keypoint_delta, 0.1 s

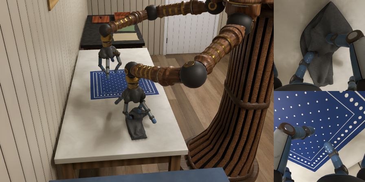R -179 771 1737, 9 100 0, -100 9 3, 40, tips 0 -29 179, 146 0 157, 0 30 179, -146 0 157. L -16 860 1332, 3 100 4, 68 -5 73, 50, tips 0 35 179, 146 0 157, 0 -35 179, -146 0 157. Base. Camera 1689, 0 47 88, 100 0 0

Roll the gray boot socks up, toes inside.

R500500500504500500495501500i500500500m500500500r500500500 L501500500496500496503500503t500498500i500500500m500502500r500500500 B500500500
